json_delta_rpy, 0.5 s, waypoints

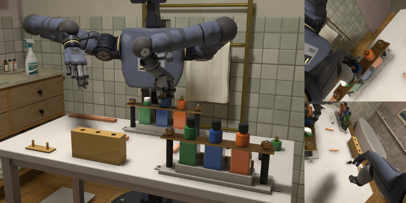R 471 -211 1043, 0 0 -100, 86 51 0, 39, tips 15 20 124, 24 73 125, 6 74 126, -10 41 66, -22 39 60. L 431 92 986, 0 0 -100, 84 -55 0, 28, tips 14 -25 124, 23 -67 125, 6 -68 124, -10 -43 56, -22 -42 51. Base. Camera 1655 211 1277, -96 -13 -24, -13 99 0

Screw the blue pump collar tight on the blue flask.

{"right": {"position": {"x": 0.2, "y": 0.7, "z": -0.1}, "grip": 0.41, "thumb": {"thumb_x": -0.8, "thumb_y": -0.9, "thumb_z": -0.1}, "index": {"index_x": 0.0, "index_y": 0.2, "index_z": 0.0}, "middle": {"middle_x": 0.0, "middle_y": 0.5, "middle_z": 0.0}, "ring": {"ring_x": 0.0, "ring_y": -0.2, "ring_z": 0.3}, "little": {"little_x": 0.4, "little_y": 0.1, "little_z": -0.5}}, "left": {"position": {"x": 0.1, "y": 0.3, "z": 0.5}, "rotation": {"roll": -0.1, "pitch": -0.3, "yaw": 11.5}, "grip": 0.39, "thumb": {"thumb_x": -0.4, "thumb_y": 4.7, "thumb_z": 0.2}, "index": {"index_x": 0.1, "index_y": -4.3, "index_z": -0.1}, "middle": {"middle_x": 0.0, "middle_y": -5.3, "middle_z": 0.1}, "ring": {"ring_x": -0.2, "ring_y": -0.3, "ring_z": -0.2}, "little": {"little_x": 0.5, "little_y": 0.0, "little_z": 0.0}}}
